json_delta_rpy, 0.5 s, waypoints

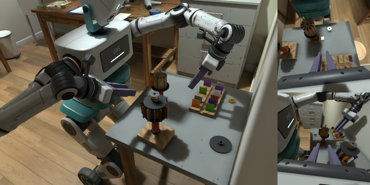R 306 -158 184, 21 81 -54, 97 -25 0, 36. L 475 67 120, -43 -2 -90, -5 100 0, 20. Base. Camera 686 -653 652, -44 65 -61, 86 51 -7

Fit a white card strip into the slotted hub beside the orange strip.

{"right": {"position": {"x": -0.2, "y": -0.1, "z": 0.0}}, "left": {"position": {"x": 10.1, "y": 8.6, "z": -43.5}, "rotation": {"roll": -0.1, "pitch": -0.3, "yaw": -2.5}}}
